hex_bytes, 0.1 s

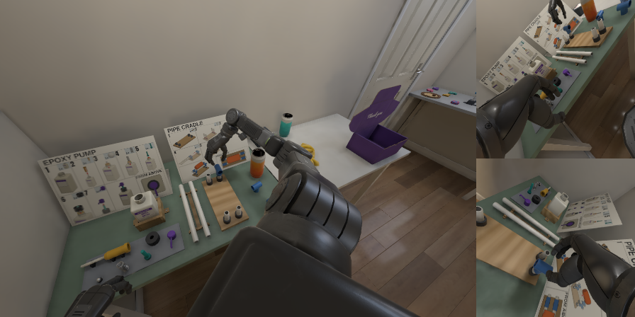R -98 547 583, -1 100 -1, -90 -1 -43, 35, tips 15 22 124, 23 71 126, 6 72 126, -10 40 66, -22 39 60. L -304 567 66, 0 99 17, -1 17 -98, 35, tips 15 -22 124, 24 -72 126, 6 -72 125, -10 -40 66, -21 -39 59. Base. Head -59 42. Camera 706, 0 67 74, 100 0 0

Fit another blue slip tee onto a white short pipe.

800800800800800800A2B800800800800800800800800800800800800800800800800800800800800800A35800800800800800800800800800800800800800800800800800800800800
